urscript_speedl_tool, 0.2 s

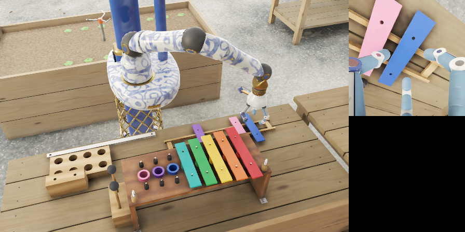R 337 979 1059, 0 100 0, 96 0 26, 64, tips 0 -40 147, 35 20 147, -34 19 146. Base. Camera 1040, -2 67 74, 100 3 0

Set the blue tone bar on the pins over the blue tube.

speedl(in_tool([0.007, 0.012, 0.010, 0.00, 0.00, 0.00]), a=5)
rq_move(141)
set_thumb([0.000, 0.000, 0.000])
set_index([0.000, 0.000, 0.000])
set_middle([0.000, 0.000, 0.000])
set_base([0.000, 0.000, 0.00])
